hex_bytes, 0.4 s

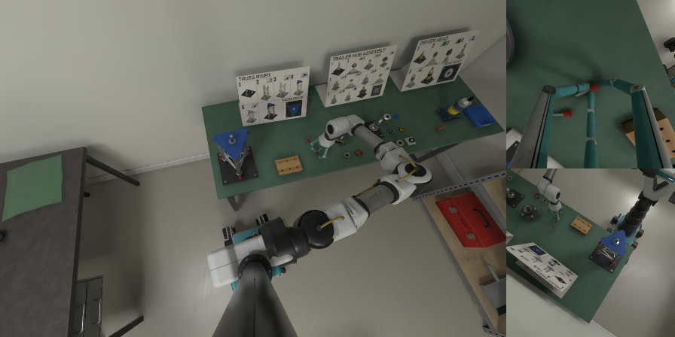R 383 1053 514, -1 100 6, -79 3 -61, 14, tips 0 -9 200, 18 10 199, -8 6 201. Base. Camera 1866, -1 93 36, 100 1 0

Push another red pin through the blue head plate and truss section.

7E18576F58287DF7E2FF8800800800800800800800800800800800800
